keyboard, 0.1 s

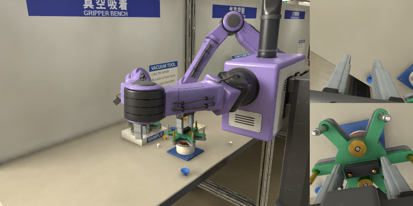R 132 461 1108, 0 100 0, 71 0 71, 65. L -64 388 894, 0 100 0, 32 0 95, 37. Base. Camera 585, -1 29 96, 100 3 0

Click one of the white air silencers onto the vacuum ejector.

R> d1 r9
